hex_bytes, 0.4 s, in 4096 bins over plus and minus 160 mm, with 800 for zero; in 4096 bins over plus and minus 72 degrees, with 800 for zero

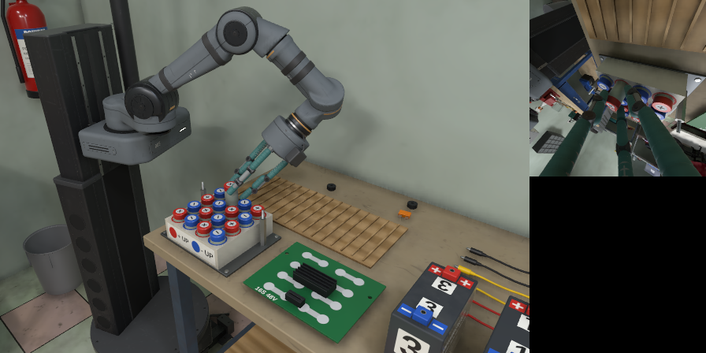R -69 472 840, -69 72 -10, 72 69 0, 38. Base. Camera 563, 0 46 89, 100 0 0

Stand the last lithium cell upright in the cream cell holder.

81486987C5448357E2C85800800800
